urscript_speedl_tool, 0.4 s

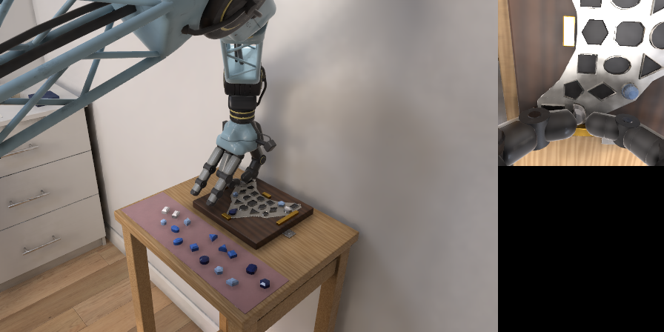R -4 538 896, 0 100 0, -72 0 -70, 7, tips 0 -16 158, 30 123 159, 0 14 161, -30 123 158. Camera 1449, 2 48 88, 100 -3 0

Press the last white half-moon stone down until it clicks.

speedl(in_tool([0.003, 0.000, -0.019, 0.00, 0.00, 0.00]), a=5)
rq_move(255)
set_thumb([0.000, 0.013, 0.000])
set_index([0.000, 0.000, 0.000])
set_middle([0.000, -0.014, 0.000])
set_ring([0.000, 0.000, 0.000])
